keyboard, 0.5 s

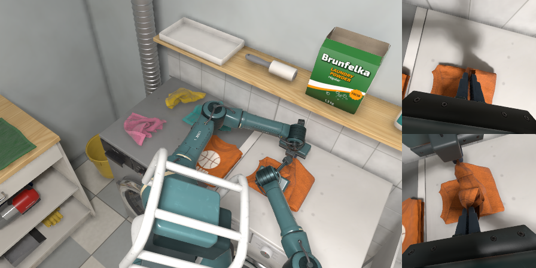R 301 1014 667, 37 80 47, 80 -1 -60, 2. L 392 1013 793, 23 92 30, 80 0 -60, 6. Base. Camera 1998, 1 75 66, 100 -1 0

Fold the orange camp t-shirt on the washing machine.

R> x2 L> x2 B -15 22 0.0
